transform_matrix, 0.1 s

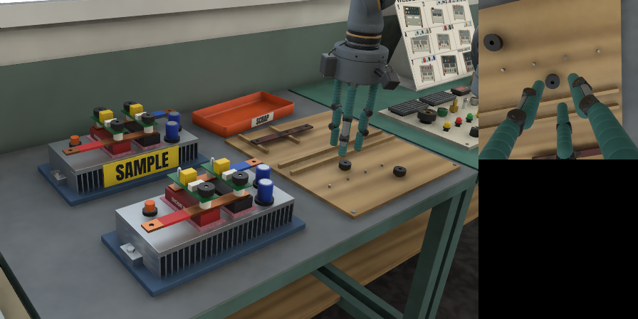R 55 -442 69, 1 1 -100, 85 52 2, 41. Camera 829 139 494, -58 -68 -45, -78 63 6
matrix: -0.520 0.854 0.014 0.055 0.854 0.520 0.008 -0.442 0.000 0.016 -1.000 0.069; gripper: 0.041

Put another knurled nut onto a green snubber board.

matrix: -0.498 0.867 0.006 0.045 0.867 0.498 0.003 -0.443 0.000 0.007 -1.000 0.061
